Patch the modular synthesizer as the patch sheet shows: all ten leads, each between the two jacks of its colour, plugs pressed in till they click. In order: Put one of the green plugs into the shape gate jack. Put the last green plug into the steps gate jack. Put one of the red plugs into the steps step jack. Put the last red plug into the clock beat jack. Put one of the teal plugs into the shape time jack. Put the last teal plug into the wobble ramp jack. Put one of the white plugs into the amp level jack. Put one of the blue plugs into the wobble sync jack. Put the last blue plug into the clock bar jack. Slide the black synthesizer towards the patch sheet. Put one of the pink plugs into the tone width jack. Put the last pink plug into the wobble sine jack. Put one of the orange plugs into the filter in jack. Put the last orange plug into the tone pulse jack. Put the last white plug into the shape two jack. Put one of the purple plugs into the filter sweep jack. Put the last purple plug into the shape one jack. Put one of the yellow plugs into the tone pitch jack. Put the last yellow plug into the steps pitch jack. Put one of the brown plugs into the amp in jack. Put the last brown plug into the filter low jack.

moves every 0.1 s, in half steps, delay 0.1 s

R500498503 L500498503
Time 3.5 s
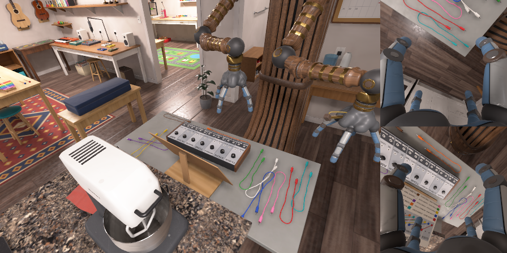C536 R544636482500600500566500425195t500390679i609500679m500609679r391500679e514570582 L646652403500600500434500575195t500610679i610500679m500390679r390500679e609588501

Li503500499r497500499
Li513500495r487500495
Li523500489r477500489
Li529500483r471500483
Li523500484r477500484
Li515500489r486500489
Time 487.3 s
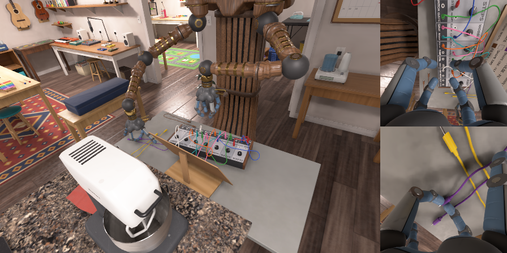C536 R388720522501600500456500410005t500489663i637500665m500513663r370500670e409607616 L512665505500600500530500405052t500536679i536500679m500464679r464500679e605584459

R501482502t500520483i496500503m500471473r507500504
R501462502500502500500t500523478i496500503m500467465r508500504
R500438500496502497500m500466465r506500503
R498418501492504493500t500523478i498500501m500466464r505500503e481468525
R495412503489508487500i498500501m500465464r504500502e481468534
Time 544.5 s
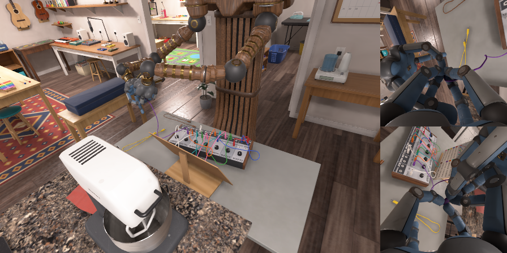C536 R414647520550558435421500439005t500489662i617500677m498513662r376500673e418623662 L416640517465582546591541497000t500510678i507501677m502492678r488500677e545591479

Rr505500502 Lt500473480i464499468m498538467r537500469
Rr504500502 Lt500486489i479499482m498523481r524500482
Lt500506498i505498497m498497496r500500496
Lt500517501i520499502m498481501r485500501
Lt500518502i522498503m497478503r483500502
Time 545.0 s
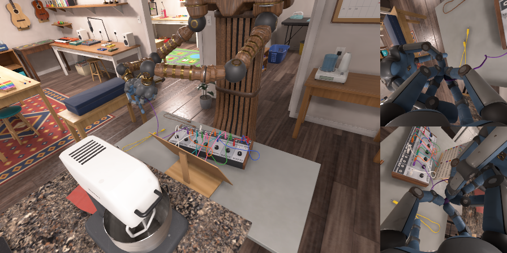C536 R414647520550557435421500439005t500489662i616500677m499513662r383500677e418623662 L416640517465582546591541497002t500513676i509501675m503491675r487500676e545591479

Lt500516503i520499504m498479504r483500504
Lt500505501i508500502m499492502r493500502
Li501500501m500499501r499500501
Lt500498500
hold
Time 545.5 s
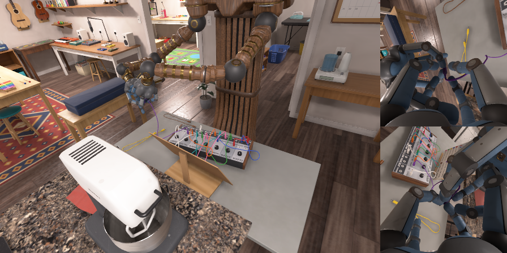C536 R414647520550558435421500439005t500488662i616500677m500513662r384500677e418623662 L416640517465582546591541497037t500529679i528500679m500472679r471500679e545591479

hold
hold
hold
hold
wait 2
L505502502t500499500i498500500m500501500r501500500
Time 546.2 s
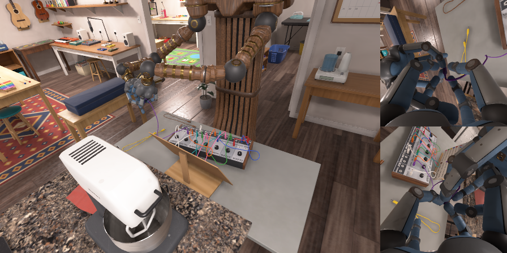C536 R414647520550558435421500439005t500488662i616500677m501513662r384500677e418623662 L416640517465582546591541497036t500528679i528500679m500472679r472500679e545591479

L506508504t500495500i495500500m500505500r505500500
Li495500500
Lt500495500i494500500m500505500r505500500
Lt500495500i494500500m500506500r506500500
Lt500495500i494500500m500506500r506500500
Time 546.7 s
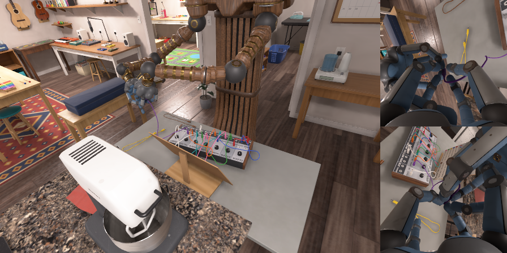C536 R414647520550558435421500439005t500488662i616500677m501513662r384500677e418623662 L416641517465582546591541497025t500522679i522500679m500477679r477500679e546592479

Lt500495500i494500500m500506500r506500500
Rm501491494r501500500 Lt500495500i493500499m500507499r506500499
Lt500495500i493500499m500507499r506500499
Lt500495500i493500499m500507499r506500500
Lt500495500i494500500m500506500r501500500
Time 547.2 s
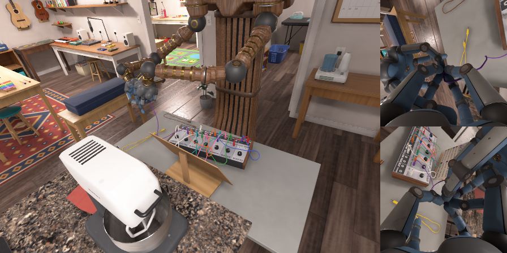C536 R414647520550558435421500439005t500488662i616500677m501513663r385500677e418623662 L416641517465582546591541497009t500514679i513500679m500485679r484500680e546592479

Lt500499499i498500499m500502499r503500499
Lt500488492i482500488m500519488r519500488
Lt500477483i467500474m500534474r535500474
Lt500476483i466500474m500535473r536500473
Lt500479486i471500478m500531477r532500477
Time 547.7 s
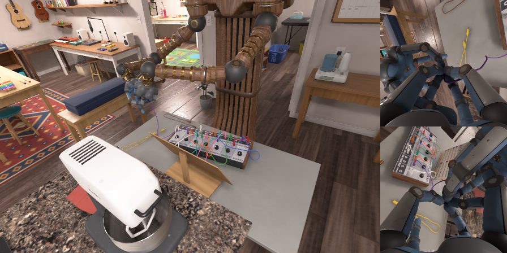C536 R414647520550558435421500439005t500488662i616500677m501513663r385500677e418623662 L416642517465582546591541497005t500512678i511500678m500488678r486500679e546592479

Lt500480487
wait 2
Rt500495502i498500501m500503500r503500501
Rm499505504
Rm499505504r503500501
Rt500497502m499505504r503500501
Rt500500501i499500500m500503502r503500501
